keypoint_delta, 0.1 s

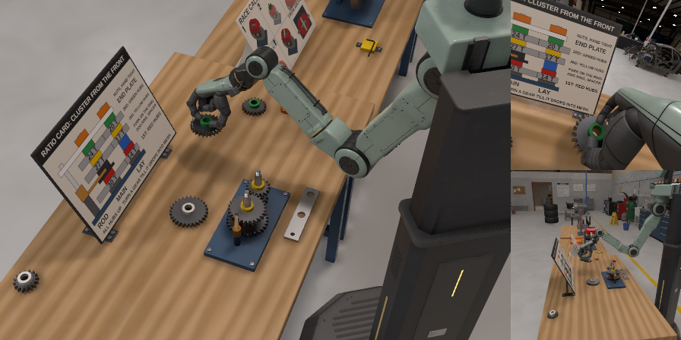R -136 1341 1374, -17 95 -25, -84 -1 55, 14, tips 26 33 130, 23 79 132, 8 54 75, -14 52 67. Base. Camera 1464, 0 75 67, 100 0 0

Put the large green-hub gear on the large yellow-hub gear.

R517483453496499504517499486t501522488i505477487m500500500r500499500 B500500500
